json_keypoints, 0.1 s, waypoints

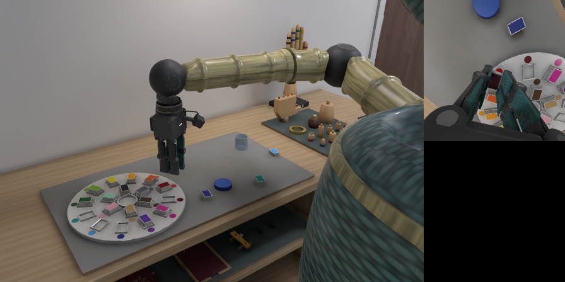R 649 110 79, 0 0 -100, -63 78 0, 20. Camera -166 452 578, 78 -44 -44, -49 -87 0
{"arm": {"points": [648.7, 109.7, 199.4, 661.4, 94.3, 79.5, 636.5, 125.2, 79.4]}}

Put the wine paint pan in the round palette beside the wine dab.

{"arm": {"points": [607.5, 137.4, 194.1, 621.8, 127.4, 74.0, 592.3, 147.7, 74.2]}}
